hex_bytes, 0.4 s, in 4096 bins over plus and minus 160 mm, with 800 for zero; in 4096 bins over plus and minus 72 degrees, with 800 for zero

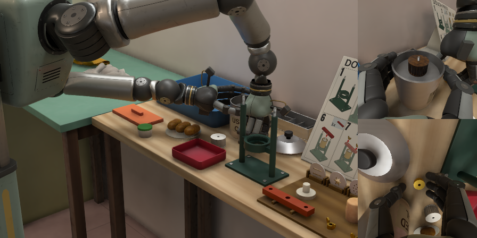R 207 711 1530, -5 100 -5, -60 -7 -79, 43, tips 0 -34 146, 23 26 146, 0 27 147, -23 26 147. L 183 641 1647, 97 13 -18, -19 1 -98, 102, tips 0 62 145, 23 -51 147, 0 -58 146, -23 -57 146. Base. Camera 1584, -1 38 92, 100 2 0

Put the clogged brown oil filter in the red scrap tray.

7E98205038027FD81DB498008467F080080C80180080080080080C80080080080080080080050B8007EE8008008008008008057F7800800800800800800
